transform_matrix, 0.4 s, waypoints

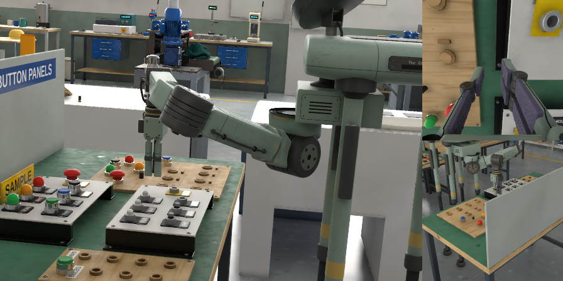R 597 -94 79, 0 0 -100, 0 100 0, 26. Base. Camera 253 1642 532, 11 -97 -20, -99 -12 6
matrix: -1.000 -0.002 -0.003 0.597 -0.002 1.000 0.003 -0.094 0.003 0.003 -1.000 0.079; gripper: 0.026
base: 0.000 0.000 0.000

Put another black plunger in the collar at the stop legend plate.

matrix: -1.000 -0.002 0.002 0.661 -0.002 1.000 -0.002 -0.239 -0.002 -0.002 -1.000 0.058
